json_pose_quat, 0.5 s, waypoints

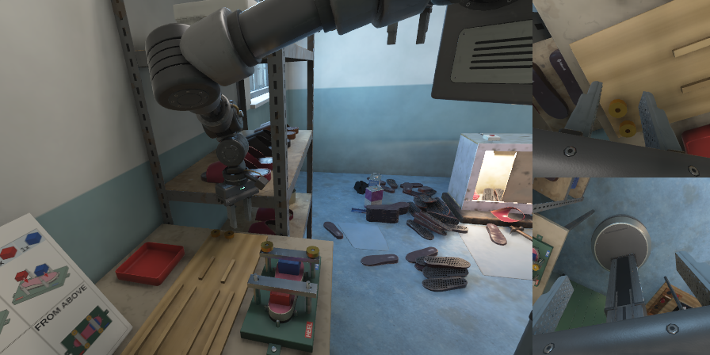R 377 -88 537, 0 0 -100, 0 -100 0, 110. L 472 403 94, 0 0 -100, -22 97 0, 41. Base. Camera -138 632 488, 82 -43 -38, -48 -87 -6
{"right": {"position": [0.377, -0.088, 0.537], "rotation": [0.000, -1.000, 0.000, 0.000], "gripper": 0.110}, "left": {"position": [0.472, 0.403, 0.094], "rotation": [0.001, -0.113, 0.994, -0.001], "gripper": 0.041}, "base": [0.000, 0.000, 0.000]}

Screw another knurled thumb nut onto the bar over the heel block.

{"left": {"position": [0.528, 0.424, 0.080], "rotation": [0.001, -0.394, 0.919, -0.002]}}
